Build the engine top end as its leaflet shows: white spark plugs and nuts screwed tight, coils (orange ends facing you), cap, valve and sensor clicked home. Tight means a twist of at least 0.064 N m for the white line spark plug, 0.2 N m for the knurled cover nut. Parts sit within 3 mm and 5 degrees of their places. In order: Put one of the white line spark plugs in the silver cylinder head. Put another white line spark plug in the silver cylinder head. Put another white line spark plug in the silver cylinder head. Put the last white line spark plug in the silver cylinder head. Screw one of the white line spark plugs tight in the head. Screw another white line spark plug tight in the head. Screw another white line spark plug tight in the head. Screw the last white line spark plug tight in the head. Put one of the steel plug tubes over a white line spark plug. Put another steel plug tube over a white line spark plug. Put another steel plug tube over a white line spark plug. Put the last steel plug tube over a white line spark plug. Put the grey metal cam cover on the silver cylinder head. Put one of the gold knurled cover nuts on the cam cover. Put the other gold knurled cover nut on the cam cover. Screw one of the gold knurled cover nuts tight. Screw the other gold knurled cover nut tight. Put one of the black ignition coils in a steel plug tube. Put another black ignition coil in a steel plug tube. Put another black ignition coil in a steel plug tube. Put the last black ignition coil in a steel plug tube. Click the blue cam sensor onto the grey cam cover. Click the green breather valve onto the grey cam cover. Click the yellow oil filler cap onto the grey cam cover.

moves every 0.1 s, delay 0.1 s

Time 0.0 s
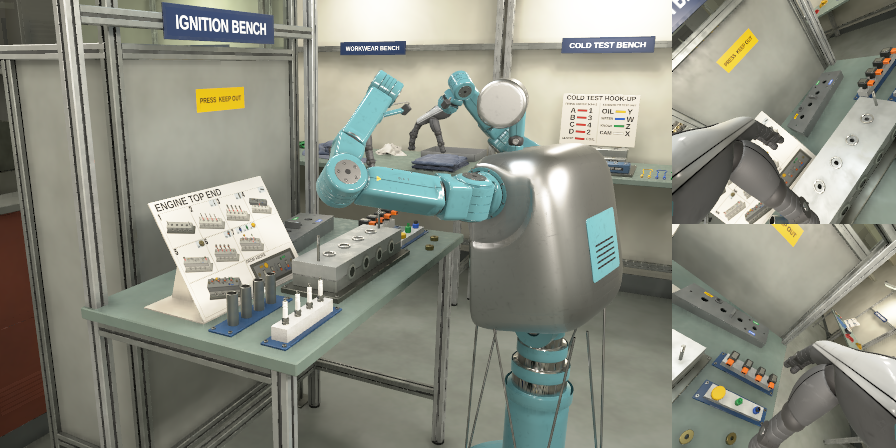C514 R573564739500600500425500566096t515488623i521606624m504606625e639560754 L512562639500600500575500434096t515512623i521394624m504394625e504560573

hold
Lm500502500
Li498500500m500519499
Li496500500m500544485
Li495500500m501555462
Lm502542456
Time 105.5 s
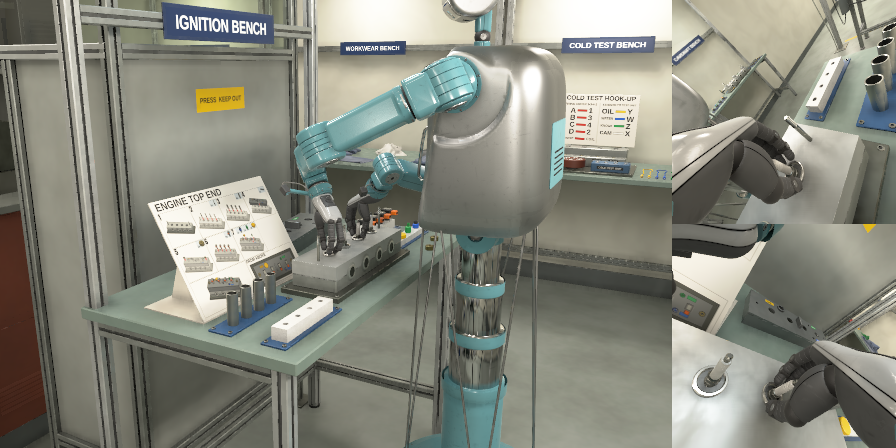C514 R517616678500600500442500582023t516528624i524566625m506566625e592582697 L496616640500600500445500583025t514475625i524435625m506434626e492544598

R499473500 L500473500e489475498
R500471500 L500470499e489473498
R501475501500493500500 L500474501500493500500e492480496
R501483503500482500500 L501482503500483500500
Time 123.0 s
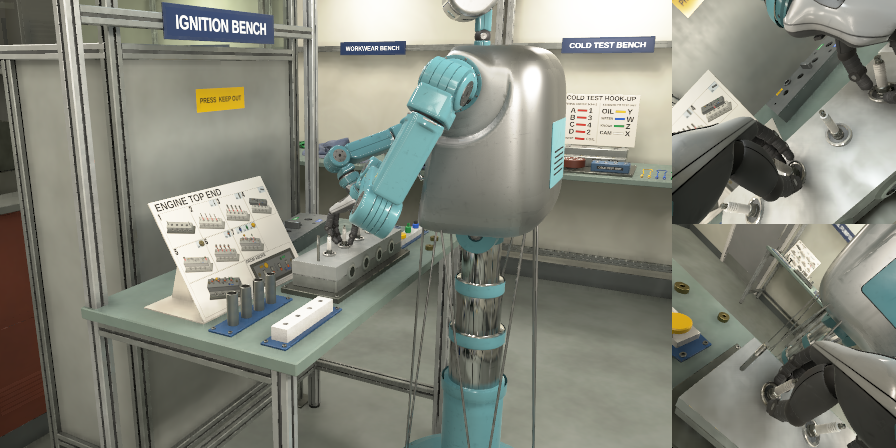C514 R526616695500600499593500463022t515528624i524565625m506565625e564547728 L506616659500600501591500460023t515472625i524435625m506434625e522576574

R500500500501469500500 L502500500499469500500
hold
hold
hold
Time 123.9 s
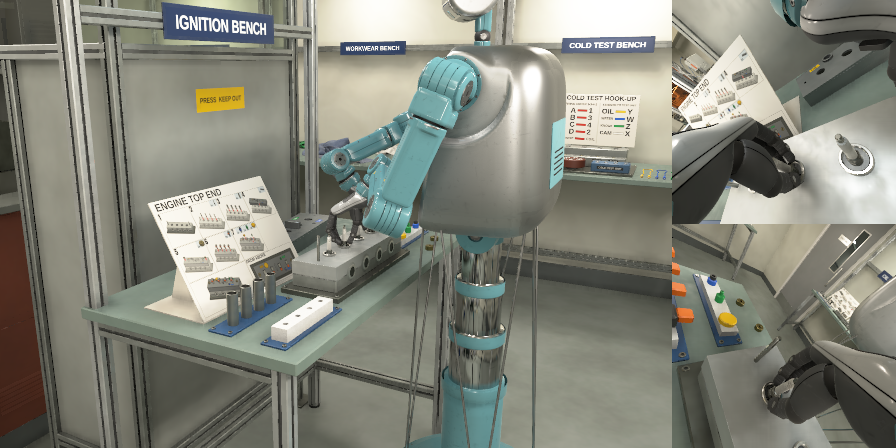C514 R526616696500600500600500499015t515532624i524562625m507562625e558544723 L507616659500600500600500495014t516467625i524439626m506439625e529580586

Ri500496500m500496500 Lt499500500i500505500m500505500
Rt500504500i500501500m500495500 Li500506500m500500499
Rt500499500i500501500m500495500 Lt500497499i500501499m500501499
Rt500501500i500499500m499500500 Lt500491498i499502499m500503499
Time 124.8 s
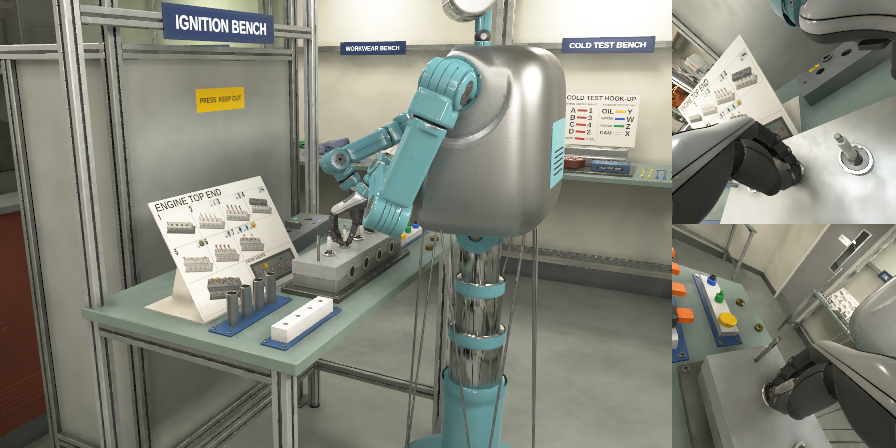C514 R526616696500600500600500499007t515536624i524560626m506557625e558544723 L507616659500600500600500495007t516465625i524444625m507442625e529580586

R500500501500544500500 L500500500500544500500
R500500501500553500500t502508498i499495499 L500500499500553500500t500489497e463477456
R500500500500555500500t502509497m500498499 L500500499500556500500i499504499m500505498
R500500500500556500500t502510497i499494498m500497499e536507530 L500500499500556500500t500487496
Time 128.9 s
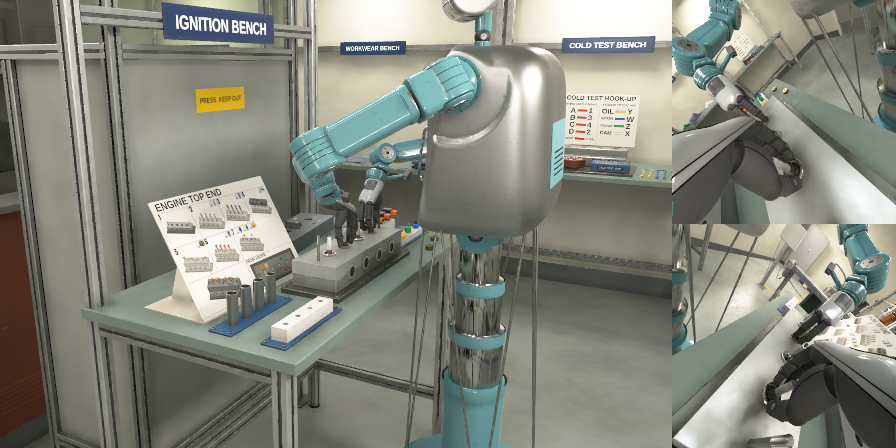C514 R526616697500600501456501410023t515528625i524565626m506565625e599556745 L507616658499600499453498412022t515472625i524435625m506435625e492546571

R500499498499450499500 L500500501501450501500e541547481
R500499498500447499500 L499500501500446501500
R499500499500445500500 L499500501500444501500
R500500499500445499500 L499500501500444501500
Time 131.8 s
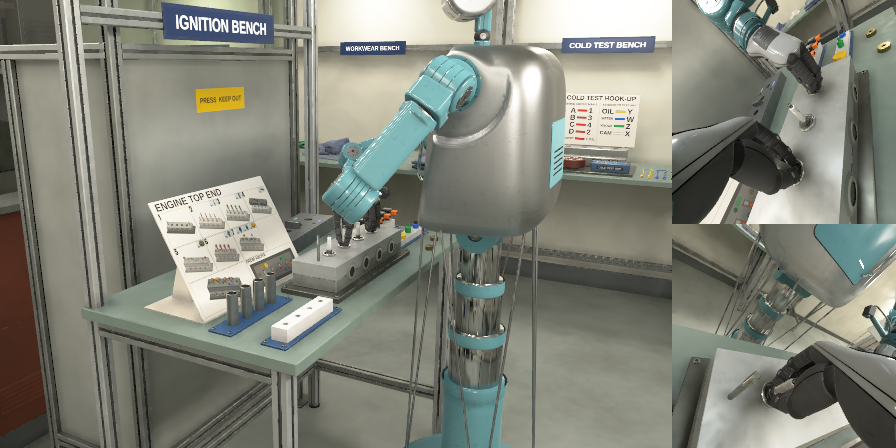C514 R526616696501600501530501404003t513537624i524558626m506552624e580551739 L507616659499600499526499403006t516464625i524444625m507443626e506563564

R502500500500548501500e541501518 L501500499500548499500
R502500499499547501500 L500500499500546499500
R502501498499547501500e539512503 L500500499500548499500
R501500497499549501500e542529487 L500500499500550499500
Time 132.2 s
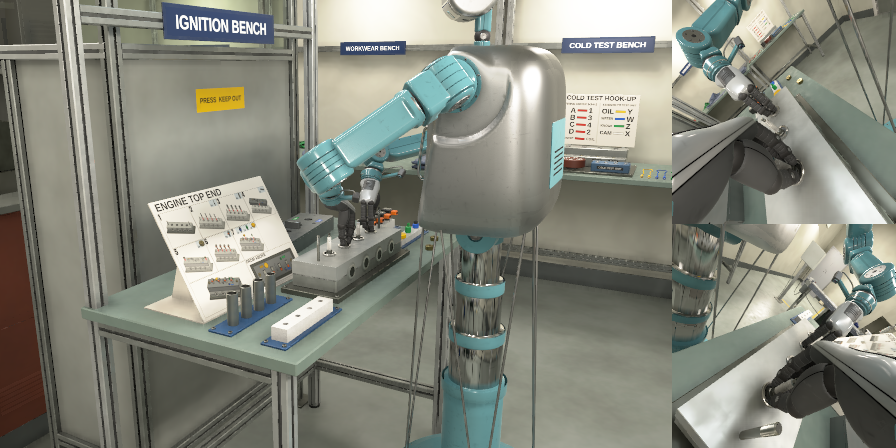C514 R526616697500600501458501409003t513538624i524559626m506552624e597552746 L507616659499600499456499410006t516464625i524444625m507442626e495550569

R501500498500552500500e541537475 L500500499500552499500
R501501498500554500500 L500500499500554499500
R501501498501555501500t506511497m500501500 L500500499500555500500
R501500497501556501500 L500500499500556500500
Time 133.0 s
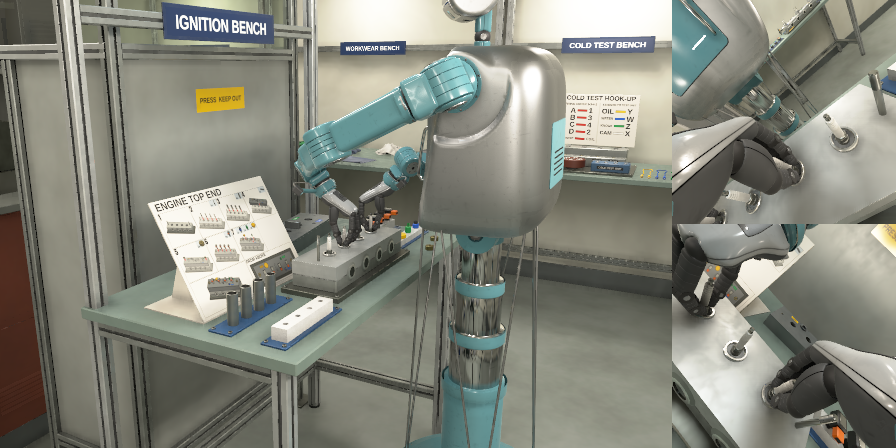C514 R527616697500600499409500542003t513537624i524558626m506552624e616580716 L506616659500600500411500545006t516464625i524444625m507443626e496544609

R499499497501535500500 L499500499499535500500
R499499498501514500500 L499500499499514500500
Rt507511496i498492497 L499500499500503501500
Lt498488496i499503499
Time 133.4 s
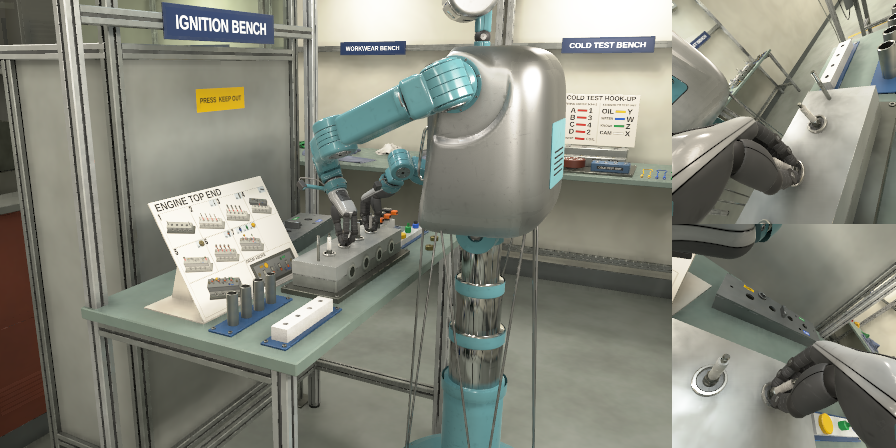C514 R527616697500600499442500582003t513537624i524558626m506553624e610585700 L506616659501600499445501583006t516464625i524445625m507443626e500542618

Rt506509497i499494497 Lt498490497i500502499m500505497
Rt502503499i500497499 Lt499496499i500501500m500502499
R498499499501499500500t499500500i500500501 L499500499500499501500t500501500i500499500m500499500
R498499499501497500500t500499500i500501500m500502500 L499500499500497501500m500499500
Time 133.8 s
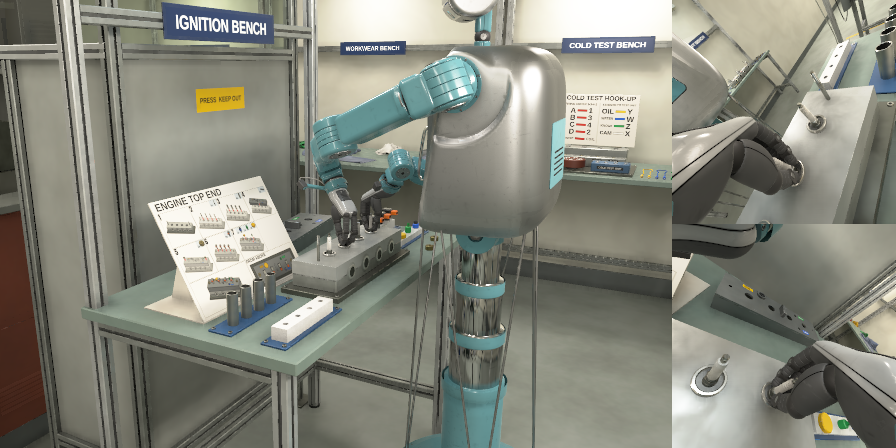C514 R528616697500600500442500582004t513537624i524559626m506553624e610585700 L506616659500600500445501584006t516465625i524444625m507442626e500542618

R499500499500494499500t500498500i499502500m500503500 L499500499500494500500t500502500i500498500m500498500
R499500499500477499500t501498500i500503499m500504500e509494526 L499500499501477500500t500502500i500497500m500498500
R498500500500457500500t501495500i500505500m500508501 L500501499501458501500t501504499i500494500m500494499e488504475
R498500500500447500500t502493500i500508500m500512501 L500501499500448500500t500505499i500493500m500492499
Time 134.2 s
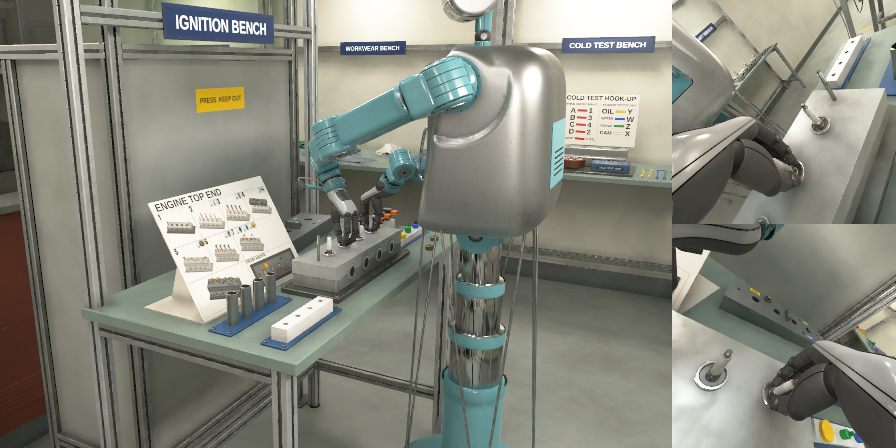C514 R527616697500600500431500572008t513535624i524561626m506554624e611584705 L506616659500600500433500574012t515468625i524442625m507440626e499543616

R499500500500445500500i500505500m501511501 L500500499500445500500m500494499
R500500500500444500500t501497500i500501500m501505501 L501500499501444500500t499502500m500498500e486508449
R500500500499445500500 L501500500501445500500
R499500501499446499500m500499500 L501500500501446500500m500501500
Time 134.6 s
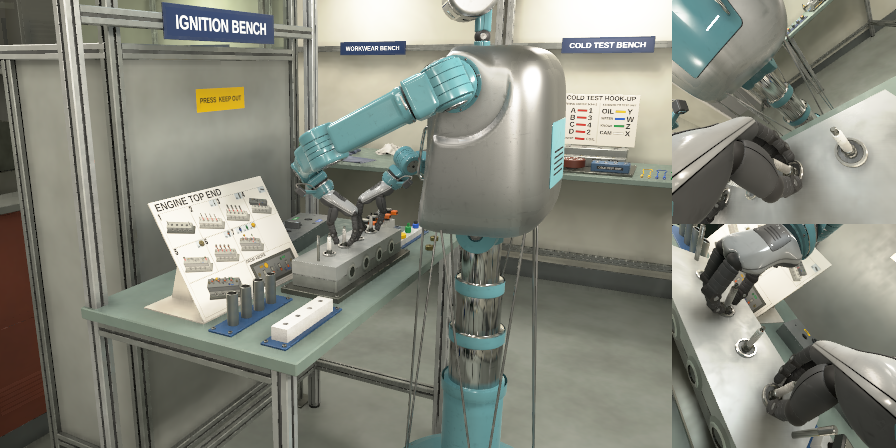C514 R527616696500600501400500501023t514528624i524567626m506566625e616572729 L506616658499600499400499505023t515472624i524436625m507433625e493545598

R499500501499447499500 L501500500501446500500
R499500501499448500500 L501500500501447500500e500500453
R499500501499449500500 L501500500501449500500
R498500500499450500500 L502500501501451500500e512513464
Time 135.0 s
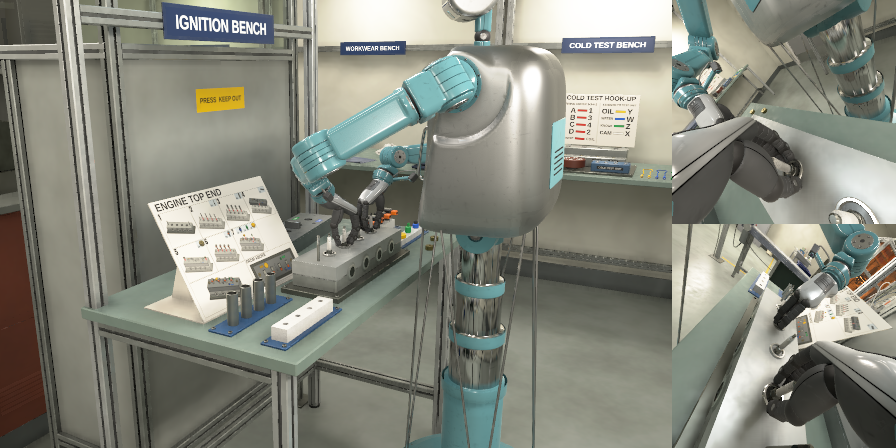C514 R527616697500600501428501431023t515528624i524566626m506565625e607558744 L506616658499600498426498433023t515472624i524435625m507434625e492547578

R498500499500451500500 L503500501502452499500e525531467
R499499498500450500500 L502500501502451500500
R500499498500449499500 L500499501501450501500
R499500499500447499500 L499499502501448501500m500500501
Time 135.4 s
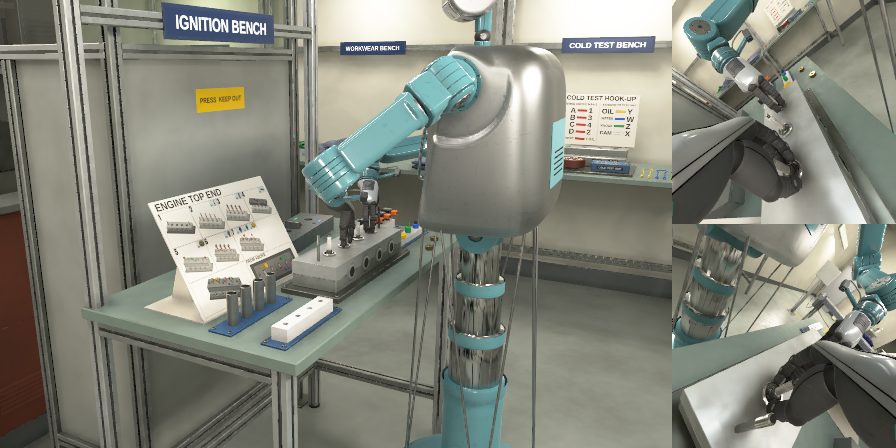C514 R526616696499600500491500400023t515528624i524566626m506565625e591555742 L507617658500600499488499401022t515472624i524435625m507435625e499556565

R499500499500446499500 L499499502501446501500
R500500499500445499500 L500499502501444501500
R501499499501444500500 L500499502500444501500
R501499499501444500500 L499500501500444501500
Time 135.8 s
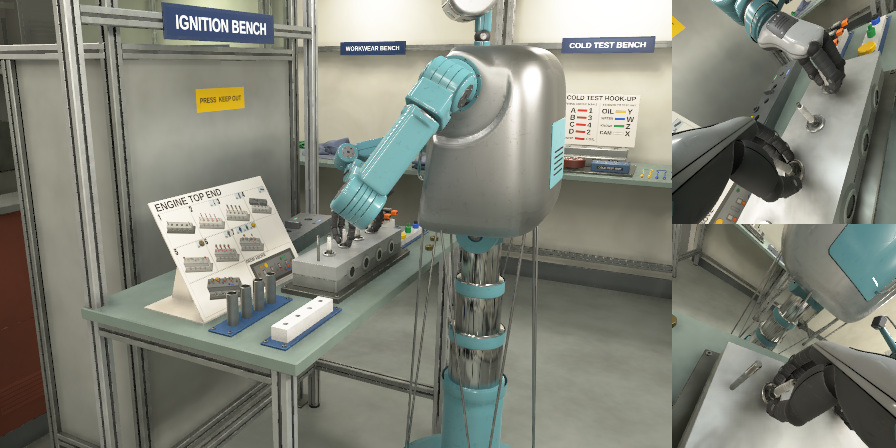C514 R526616696500600499564500423023t515528624i524566626m506565625e572552733 L507616659501600500561499421022t515472624i524435625m507435626e515571567

R500500499501445500500e469483478 L499500501500445501500
R500500499501451499500 L500499500499451501500
R500499501501471499500 L501499500499471501500
hold
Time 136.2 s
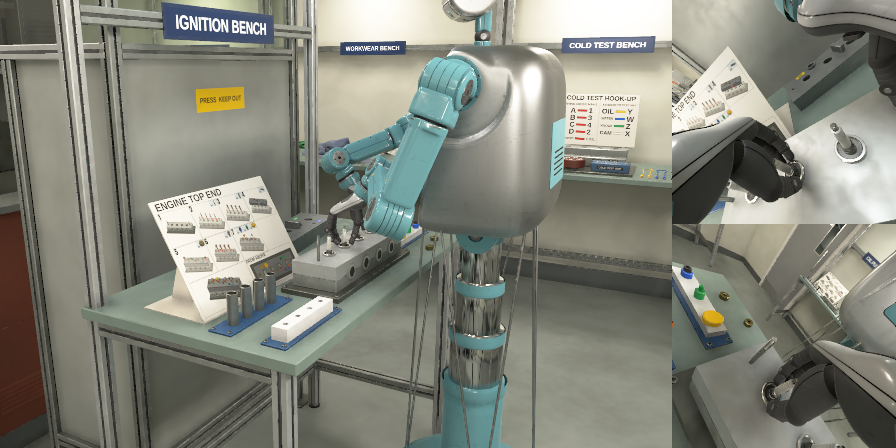C514 R526616696500600499600500491023t515528624i524566626m506565625e560546724 L507616659501600500599499487022t515472624i524435625m507435626e531581583

R500500500
hold
Rt501504500i500494499m500497500 Lt500496500i500503501m500505500
Rt501505500i500493499m500495500 Lt500495500m500506500
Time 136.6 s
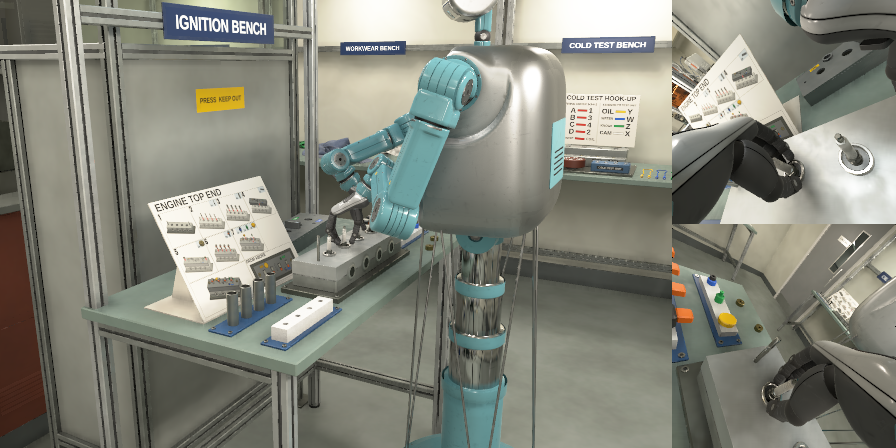C514 R526616696500600500600500499023t515528624i524566626m506565625e559546723 L507616659500600500600500496022t515472624i524435625m507435626e533582586

Rt500505500i500494500 Lt500495500i500505500m500506499
Rt500505500i500496500m500495500 Lt500495500i500507500m500506500
Rt500504500i500501500m500495500 Lt500495500i500507500m500501500
Rt500502500m500495500 Lt500495500i500506500
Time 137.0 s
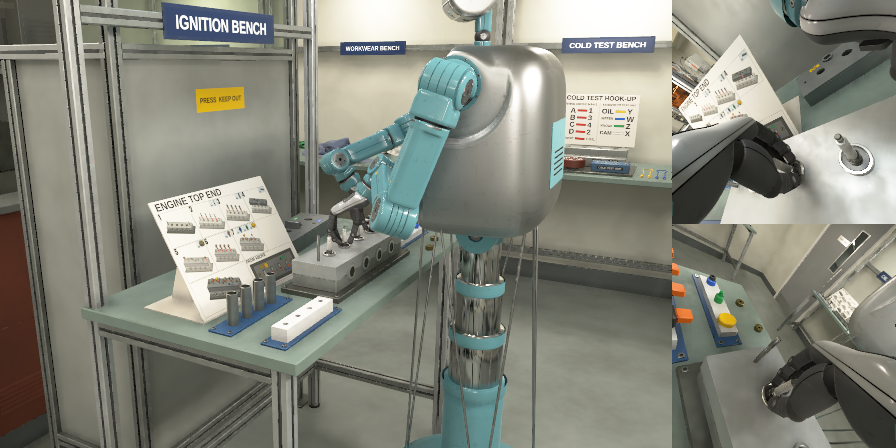C514 R526616696500600500600500499012t515533624i524560626m506560625e559546723 L507616659500600500600500495012t515467625i524440626m507440626e533582586

Rt500499500m500495500 Lt500500499i500507500
Rm500495500 Lt500495498i499503498m499506498
Rm500495500 Lt501491497i498504498m499508497
Rt500506499i499498500m500499499 Lt501490497
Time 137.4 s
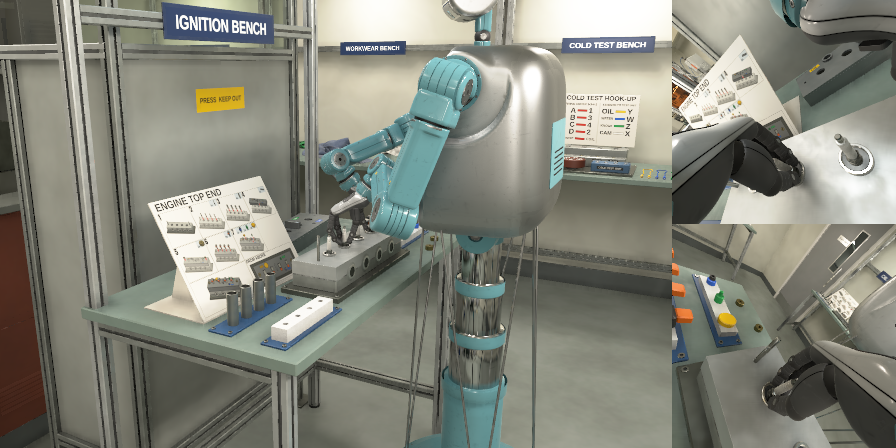C514 R526616696500600500600500499010t515533625i524561625m506554626e559546723 L507616659500600500600500495007t515465624i525446626m507440626e533582586

Rt501509498i499496499m500499498
hold
R500500500501507500500t501508498m500498499 L500500500500507500500
R500500500501527501500t501508498i499496499m500497499 L500500500500527500500e480493475
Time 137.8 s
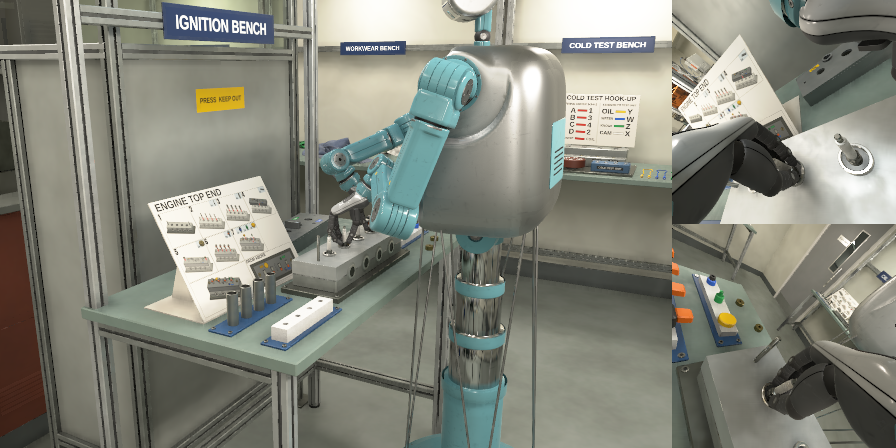C514 R526616696500600500600500499007t515535624i524560625m506554625e559546723 L507616659500600500600500495006t515464624i523446626m506441626e533582586

R500500500500546501500t501509497i499495498 L500500500500546500500
R500500500499554500500t502510497m499496498e524507524 L500500499500554500500
R500500501499555500500t502511496i499494498 L500500499500555500500t499490497i499505498
R500500501500555500500t503512496m499496498 L501500499500555499500t499488496m500506497
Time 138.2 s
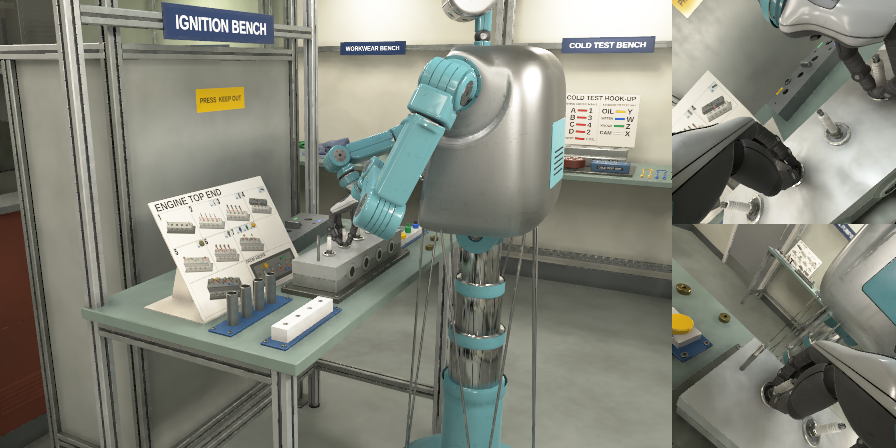C514 R526616695500600501584501445004t514536624i524559625m506552624e566548729 L507616659500600499582500443006t517464624i523445626m506442626e522576572

R501500501500555500500t504512496m500498499 L501500499500555499500i499506497m500507497e457462478
R501500501499554501500i499494498 L501500498500555499500t498488496
R501500500499553501500t505511496e546504524 L500500498500553499500i499505498
R502500500499550501500 L500500498500550498500
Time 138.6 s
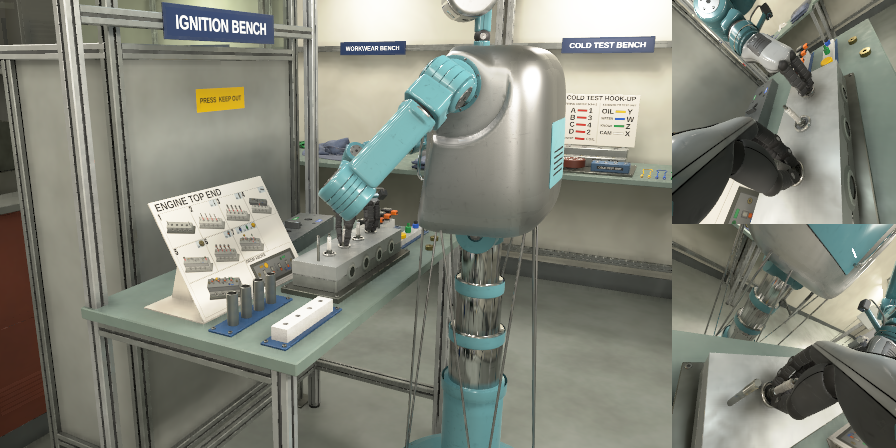C514 R526616696500600501519501402002t512538624i524559625m506550623e583552740 L507616659499600499515499401005t516464624i524446625m506442626e505561564

R502500499499547501500t506511496 L499500498500547499500
R502500498499547500500e538507507 L498500499500547499500
R502499498499549500500e539517497 L499500499500549499500
R502500498500550501500 L499500499500550499500
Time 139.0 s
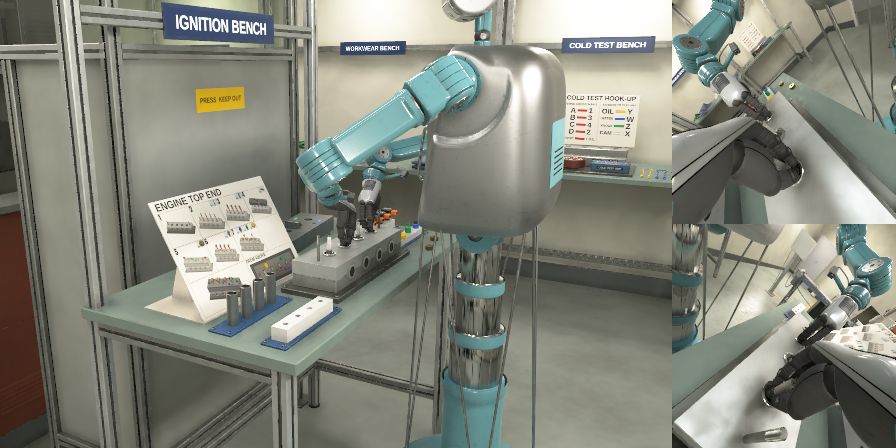C514 R526616697500600501449501414001t513538623i524559625m506550623e600554746 L507616658499600499446499416005t516463624i524446625m506442626e494550571

R502500497500550501500 L499500499500551499500
R501499496500551501500t507511497m500500501e525532472 L499500500500552500500
R501499496500553501500 L499500500499553500500
R500499496500555501500 L499500500499554500500t497490496i499505498m500507497
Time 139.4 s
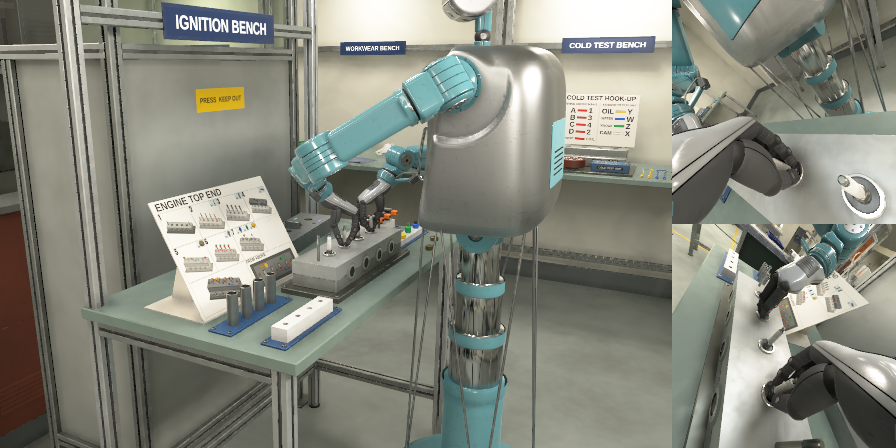C514 R527616697501600500404501470001t512538623i524559625m506550623e613564739 L506616658500600500403500475005t516464624i524446625m506442626e493548589

R500499496501556501500 L499500500500555500500t496489496i499506498e509486552
R500499496501556501500 L499500500500556501500
R499499496501556501500 L499499501500556501500i499505498
R499499497501548501500e479517448 L499499501499547501500t493489496e511491530
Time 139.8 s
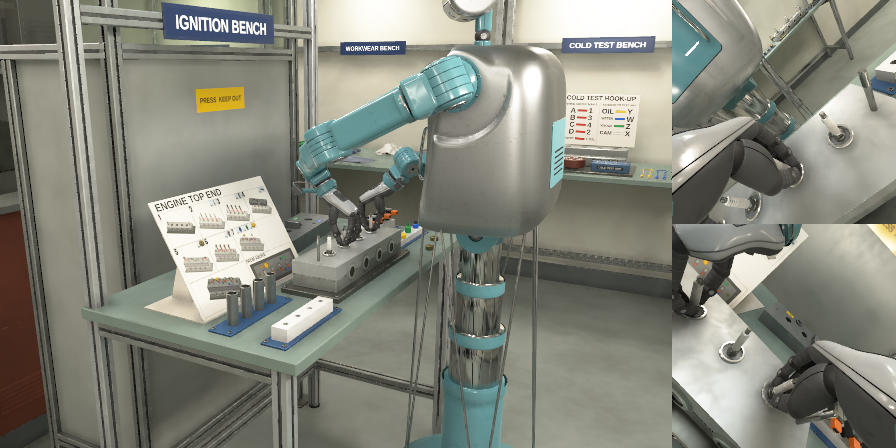C514 R527616697501600500413501549002t513538624i524559625m506550624e614579717 L506616659500600500415500552003t519463624i524447625m506444625e497544610

R499499497501527501500t508512496i498493498 L498500500499526500500
hold
R498499498 L498499499500501501500
hold
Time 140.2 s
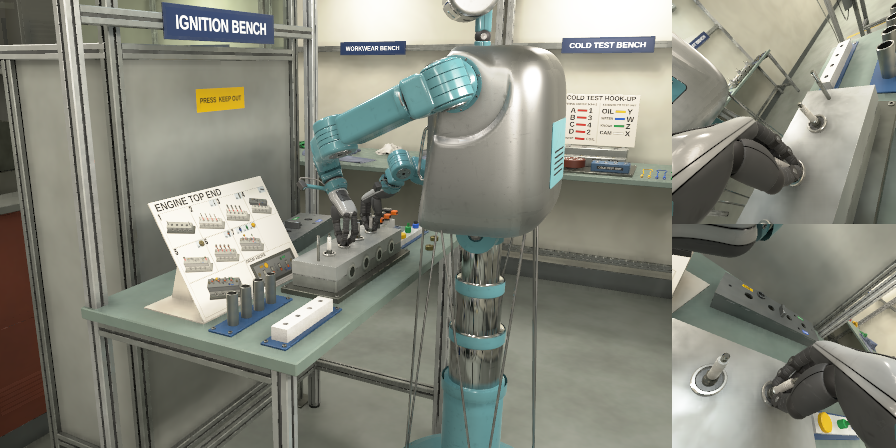C514 R528616697500600500443500582002t513538624i524559625m506550624e609584704 L506616659501600500445501583002t523462623i524445625m505444625e500542618

hold
Rt505507498i499495499 Lt494495499i499504499m500503499
Rt501501500i500499500 Lt499499500i500501500m500501500
Rt500499500i500501500m500501500 Lt500501500i500499500m500499500
Rt500499500i500502500m500502500 L498500499t499502500i500498500m500498500
Rt501498500i500502500m500503500 Lt499502500i500498500m500497500
Rt501497500i500503500m500504501 Lt499503500i500497500m500496500
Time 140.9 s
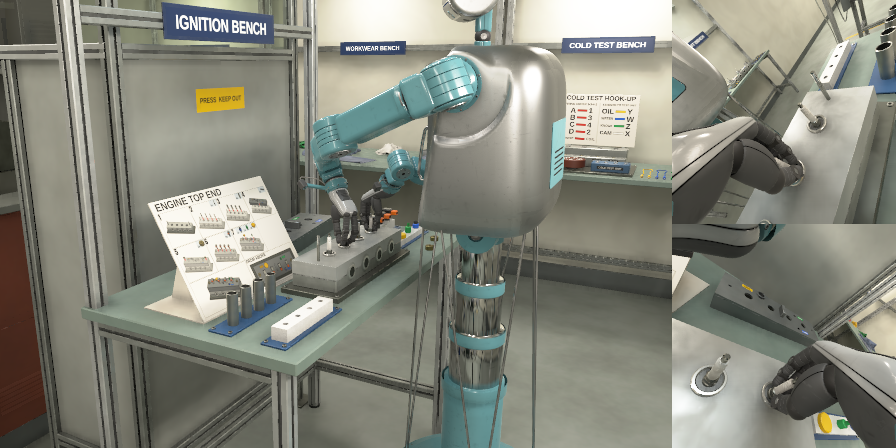C514 R528616697500600500443500582005t513536624i524561625m506550624e608584704 L506616659500600500445500584005t524463624i525443626m505444625e500542618

Rt502492500i500508500m500514501 Lt496508500i500492500m501491500
Ri500508500m500517501 Lt494508501m501491500
Rm501518501 Lt494505501m501493500
Ri500501500m501508501 Li499498500m501498500
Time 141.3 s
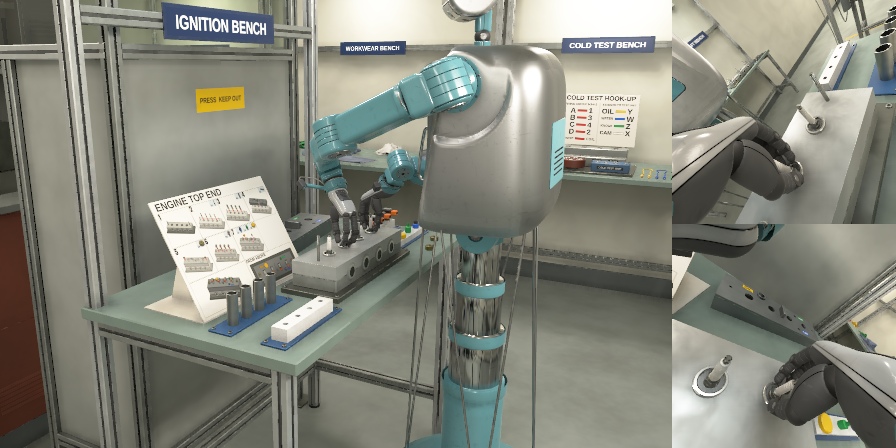C514 R527616696500600500442500582022t514529624i524569625m506565624e608584704 L506616659500600500445500584020t519471624i525436626m506434626e500541618

R500500500500491500500i500497500m501499501 L501500500500491500500t497500500m500501500
R499500500500470500500i500496500 L501500499500470500500t498500500
R499500501500452500500m500496500 L500501499500452500500m500501500
R499500501500445500500e516474561 L500501499501445500500e485507460
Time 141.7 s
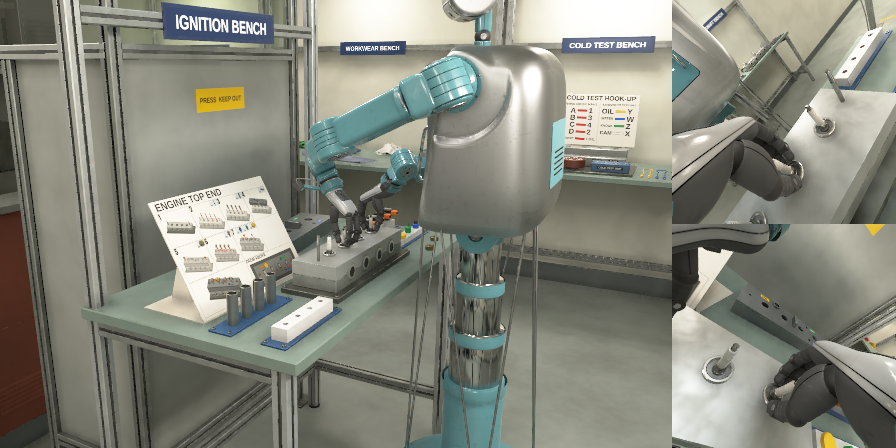C514 R527616696500600501422500562023t515528624i524566626m507567626e611582709 L506616658499600500423500564022t516471625i524435626m506434626e499543615

R500500500500443499500 L501500499501444500500
R500499500499443499500 L501500499500444500500
R500500500498444499500 L501500500501445499500e492507447
R500500500498447500500 L501500500501447500500
